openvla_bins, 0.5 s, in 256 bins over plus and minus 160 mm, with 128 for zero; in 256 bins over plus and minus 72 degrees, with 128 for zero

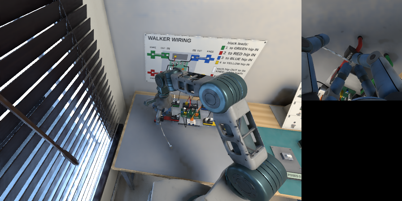R 64 74 842, 0 66 75, 35 -71 62, 73, tips 0 -71 157, 14 0 159, 0 21 158, -13 0 158. Base. Camera 805, 0 -66 -75

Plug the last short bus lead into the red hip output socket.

125 129 126 128 145 147 115 128 128 128 128 128 128 128 128 128 128 128 128 128 128 128
